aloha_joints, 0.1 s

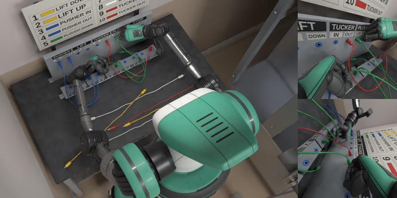R joints 40 14 -16 71 59 -56 -90, 671 -124 145, 67 4 -74, 12 98 17, 0, tips 17 39 106, 19 53 107, 6 44 69, -10 41 61, -21 40 55. L joints 45 10 -27 52 73 -60 0, 592 16 73, -30 -68 -67, -94 33 9, 0, tips 20 -39 105, 20 -48 106, 7 -45 63, -10 -43 56, -22 -42 51. Torso joints 360. Base. Camera -141 326 1492, 31 -26 -91, -51 -86 7
[0.781, 0.182, -0.476, 0.912, 1.279, -1.046, 0.003, 0.00, 0.020, -0.039, 0.105, 0.020, -0.048, 0.106, 0.007, -0.045, 0.063, -0.010, -0.043, 0.056, -0.022, -0.042, 0.051, 0.706, 0.248, -0.279, 1.236, 1.031, -0.985, -1.572, 0.00, 0.017, 0.039, 0.106, 0.019, 0.053, 0.107, 0.006, 0.044, 0.069, -0.010, 0.041, 0.061, -0.021, 0.040, 0.055, 0.360, 0.000, 0.000, 0.000]

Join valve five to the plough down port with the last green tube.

[0.784, 0.177, -0.477, 0.895, 1.280, -1.045, -0.007, 0.00, 0.021, -0.061, 0.090, 0.024, -0.030, 0.091, 0.007, -0.044, 0.063, -0.010, -0.043, 0.056, -0.021, -0.042, 0.051, 0.699, 0.253, -0.279, 1.253, 1.028, -0.992, -1.560, 0.09, 0.017, 0.029, 0.107, 0.017, 0.065, 0.108, 0.006, 0.043, 0.072, -0.010, 0.039, 0.064, -0.021, 0.038, 0.058, 0.359, 0.000, 0.000, 0.000]
